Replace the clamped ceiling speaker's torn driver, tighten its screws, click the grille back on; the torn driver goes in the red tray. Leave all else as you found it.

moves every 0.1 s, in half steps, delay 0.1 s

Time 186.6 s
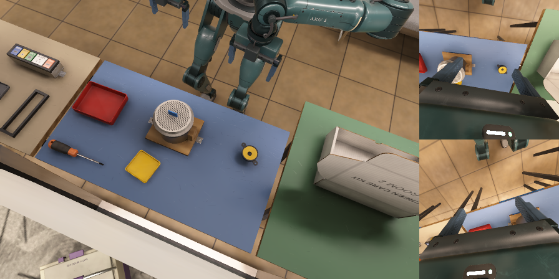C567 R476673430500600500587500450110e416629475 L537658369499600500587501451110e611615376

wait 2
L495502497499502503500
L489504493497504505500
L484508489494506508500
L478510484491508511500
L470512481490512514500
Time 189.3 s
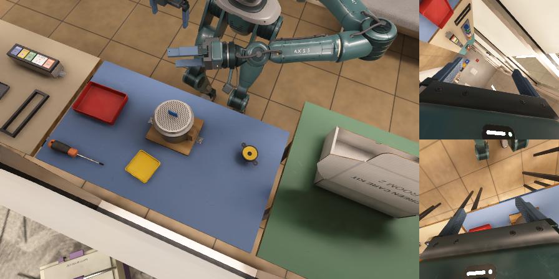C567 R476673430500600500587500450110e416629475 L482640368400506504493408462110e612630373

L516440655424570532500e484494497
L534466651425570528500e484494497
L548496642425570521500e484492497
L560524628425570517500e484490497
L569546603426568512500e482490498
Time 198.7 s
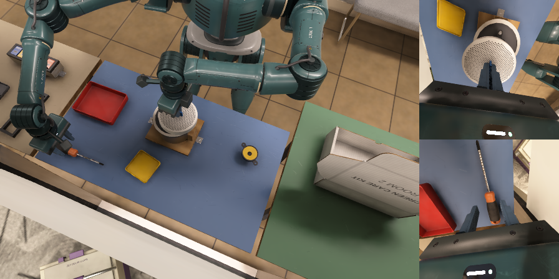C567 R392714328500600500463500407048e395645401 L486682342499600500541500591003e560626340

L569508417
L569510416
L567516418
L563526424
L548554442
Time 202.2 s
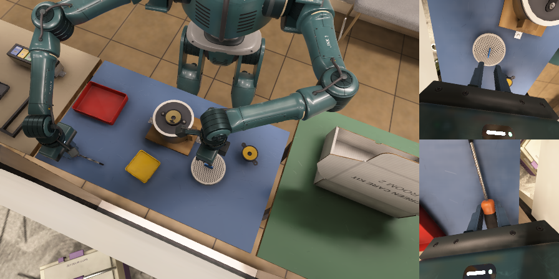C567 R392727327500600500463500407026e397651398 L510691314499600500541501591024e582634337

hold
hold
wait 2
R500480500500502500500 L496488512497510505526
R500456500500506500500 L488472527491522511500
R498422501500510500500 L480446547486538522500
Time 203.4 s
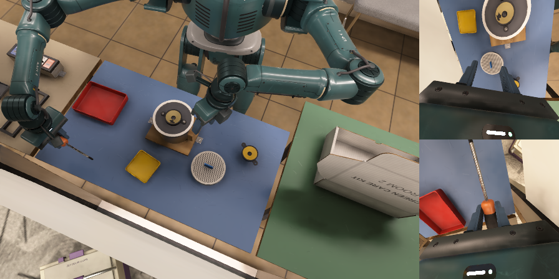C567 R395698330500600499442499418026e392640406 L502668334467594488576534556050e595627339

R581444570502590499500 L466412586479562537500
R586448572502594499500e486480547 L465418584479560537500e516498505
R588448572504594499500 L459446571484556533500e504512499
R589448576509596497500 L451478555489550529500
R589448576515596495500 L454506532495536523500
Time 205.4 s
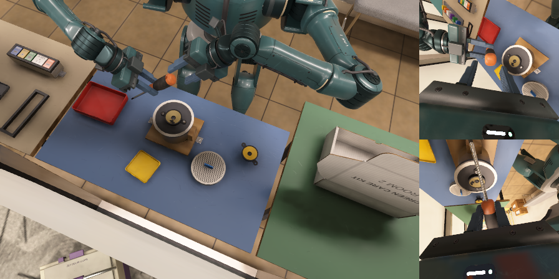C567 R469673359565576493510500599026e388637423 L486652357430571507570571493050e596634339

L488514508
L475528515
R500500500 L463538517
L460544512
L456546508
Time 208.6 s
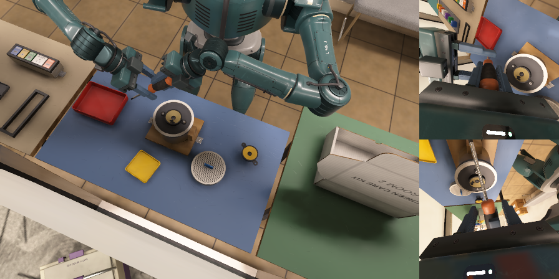C567 R468672359565576494510500599054e388637424 L471668361430571507571570493029e581641337

R442448511498490507500
R432462519493474517500
R432496529489450531500
R432524536485432543500 L499496498500500494500
R432536538484426548500 L500490494498498482500
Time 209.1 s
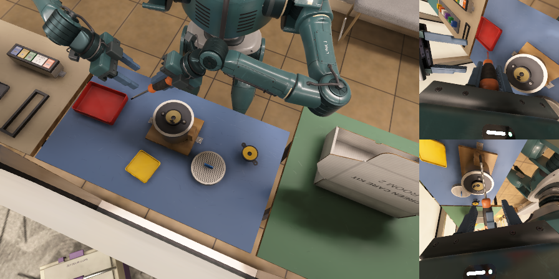C567 R454664363556583501491505599054e388635427 L471668361430571507571570493029e581641337

R432544538482424548500 L499480490497496467500
R429556534482426546500 L498474488495496455500
R436570528480432541500 L497472486496496451500
R447588524479440532500 L499472485495496449500
R461584517482454523500 L502482487495496449500
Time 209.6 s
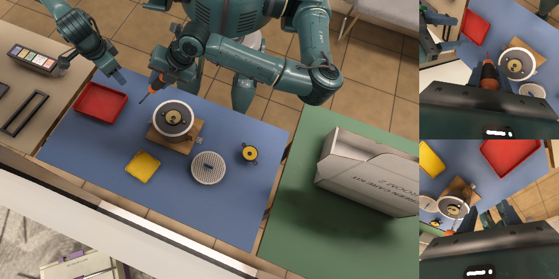C567 R437677372513599509431503572054e388636428 L470664358455589504589546494029e567627338

R474566511487470513500 L502494489495496449500
R487538504492484507500 L503506490497494454500
R496518501 L504510492498496463500
R500504500 L504510494498498475500
hold
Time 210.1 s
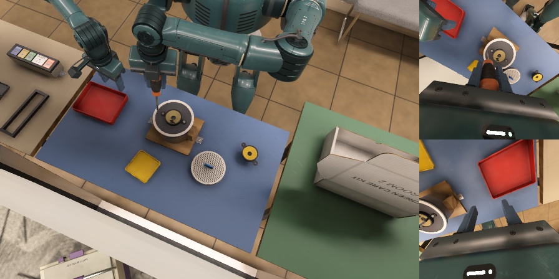C567 R431692375500600500415500552054e388638436 L471662356496600500600504497029e547617346

hold
hold
L500500500500514500500
L500502500500530500500
L502502499500554500500
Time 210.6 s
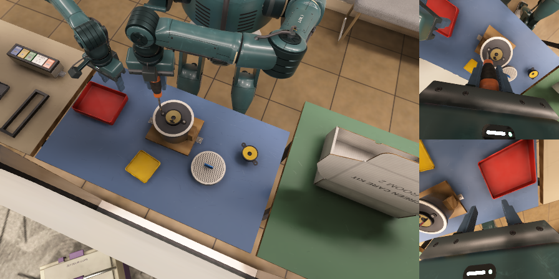C567 R431692375500600500415500553054e388638436 L471663355500600500600500494029e545617347

L502502499500576500500
L504502501500594500500
L504502501500600500500
L504502501502596499500
L504502499502584499500
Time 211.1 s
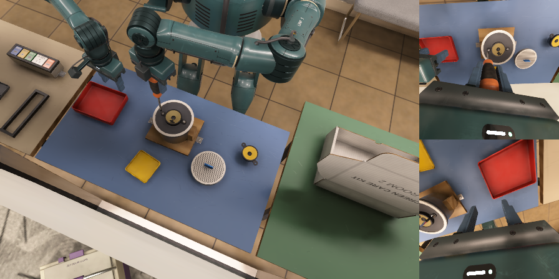C567 R431692375500600500415500553054e388638436 L472664355500600500573500431029e546620346

L502500499500562500500
L500500500500540500500
L501500502500520500500
hold
hold
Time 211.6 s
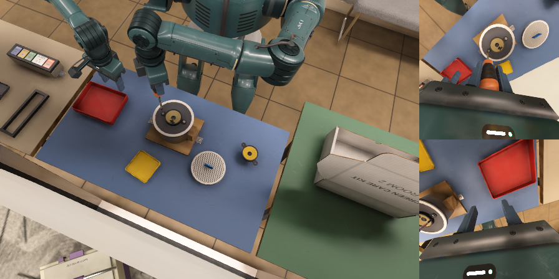C567 R431692375500600500415500553054e388638436 L473664355500600500531500405029e546621346

hold
L501504496
L501510491
L502512493
L499510498
L500508500
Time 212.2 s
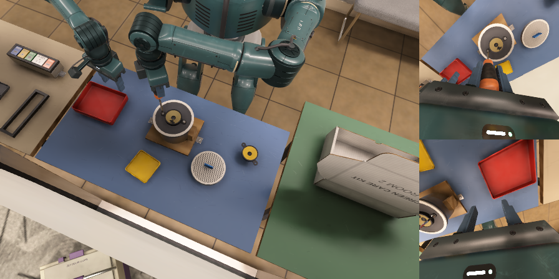C567 R431692375500600500415500553054e388638436 L473666354500600500531500405029e546622345

L500508500
L500508500
L500510500500502500500
hold
hold
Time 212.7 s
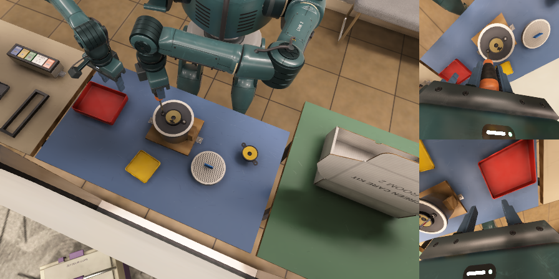C567 R431692375500600500415500553054e388638436 L473667354501600500531500405029e546623345

hold
L501508502501454502500
L501510504501408502500
L499510504500388500500
L497510505500388500500
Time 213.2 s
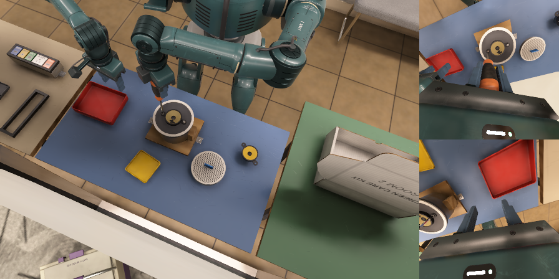C567 R431692375500600500415500553054e388638436 L473667355500600500566501425029e547623345

L496510506499386498500e497486505
L497510503499392498500e497484505
L498510501499430498500
hold
hold
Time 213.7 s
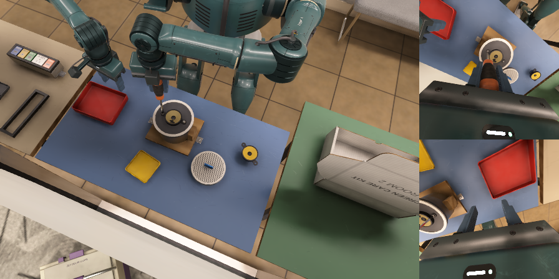C567 R431692375500600500415500553054e388638436 L472667356500600501600500495029e547619346

hold
L498508501497452499500
L494508502499404498500
L494508500499380498500
L493508498499378498500
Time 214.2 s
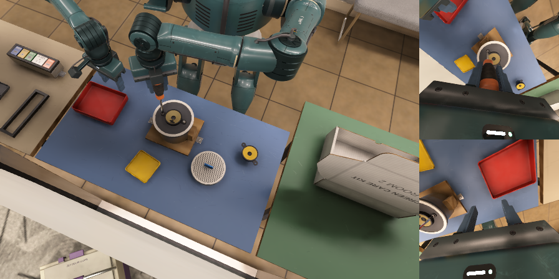C567 R431692375500600500415500553054e388638436 L471667356500600501593500538029e546618346

L495506497499380498500
L494506496499380498500
L496506495499380498500
L496506495499388498500
L499506496499426498500
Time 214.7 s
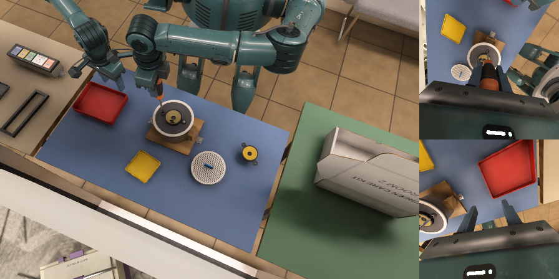C567 R431692375500600500415500553054e388638436 L470668356499600501512499599029e545614348

hold
L500506500499494498500
hold
hold
L501506497499450498500e500486506
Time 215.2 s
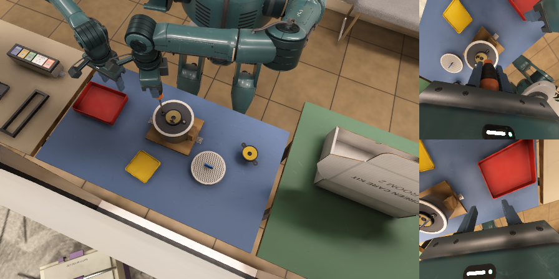C567 R431692375500600500415500553054e388638436 L469668355500600500490500599029e544613349

L502508493499402498500
L502508493499380498500
L504508492499376498500
L504508492499374498500
L504508494499376498500
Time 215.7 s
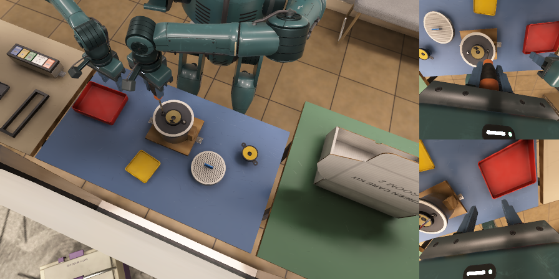C567 R431692375500600500415500553054e388638436 L470668354499600500411499545029e545607351

L507508496499376498500
L507508496499382498500
L506508498499424498500
L502508499
L500508500499494498500
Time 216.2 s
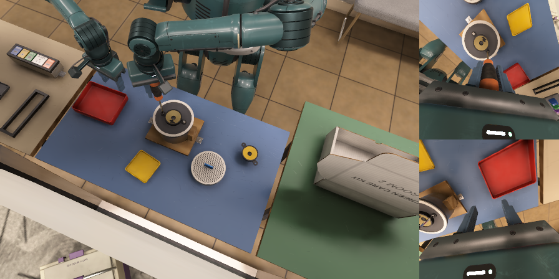C567 R431692375500600500415500553054e388638436 L471668353500600500405500470029e545603353

hold
L502508499500500500500
hold
hold
L500498500
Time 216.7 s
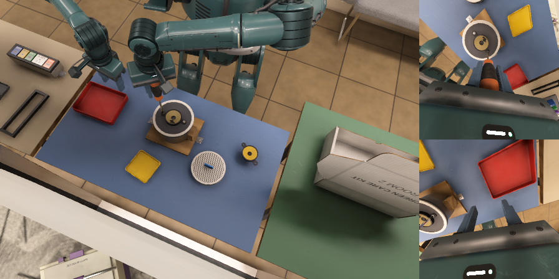C567 R431692375500600500415500553054e388638436 L471668353499600500405500469029e545602353

L499490503499508498500
L497488503500548500500
L495492504500592500500
L495498504500614500500
L495500504500618500500
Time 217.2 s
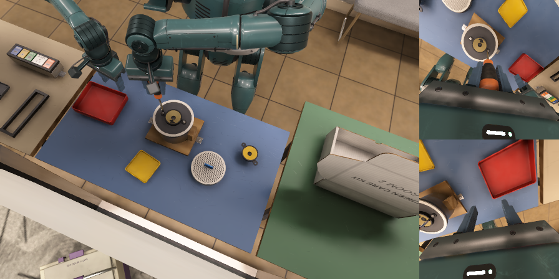C567 R431692375500600500415500553054e388638436 L470666353500600500401500512029e545604353

L497500505500618500500
L498500507500618500500
L498500507501618502500
L500500506502620499500e500516494
L502498506500618500500
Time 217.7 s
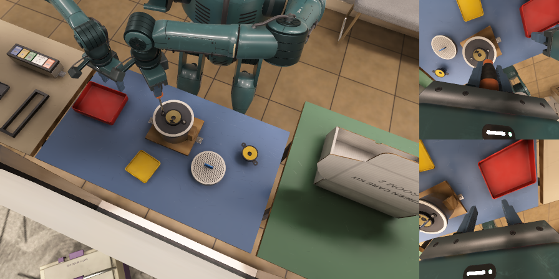C567 R431692375500600500415500553054e388638436 L470666355500600500463500593029e544610350

L504498507500618500500
L506500504500618500500
L506500504502618499500
L505500503502620499500
L505500503500620500500
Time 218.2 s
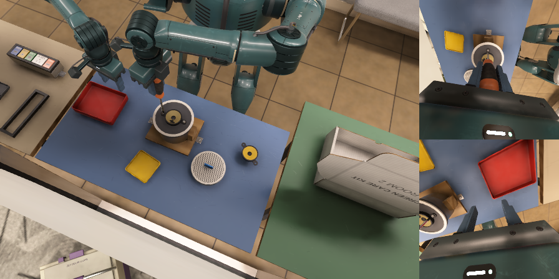C567 R431692375500600500415500553054e388638436 L471666356500600500563500578029e545614348

L506500500500620500500
L508500499500620500500
L508500497502620499500
L505500496502620499500
L504500494500618500500
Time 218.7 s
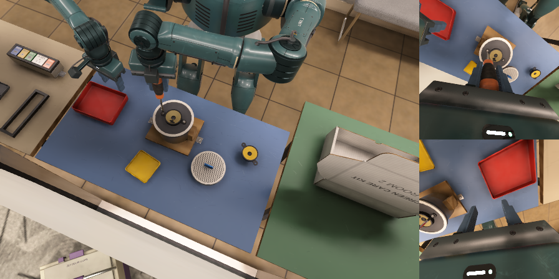C567 R431692375500600500415500553054e388638436 L473666356500600500596500471029e546620346

L502500493501618502500
L502498493500618500500
L500502494500612500500
L499510496500572500500
L500518500500528500500
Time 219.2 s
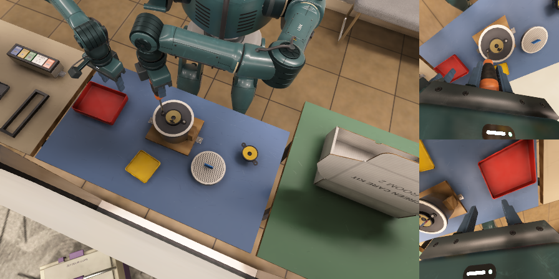C567 R431692375500600500415500553054e388638436 L473666354500600500536500407029e546623345

L500514500
hold
hold
hold
L501508502500452500500
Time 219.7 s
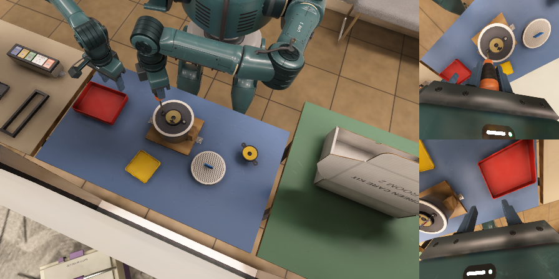C567 R431692375500600500415500553054e388638436 L473668354500600500531500405029e546624345

L500508506500404500500
L500508506500382500500
L498508507499380498500
L496508506499380498500
L495508504499378498500e494484506
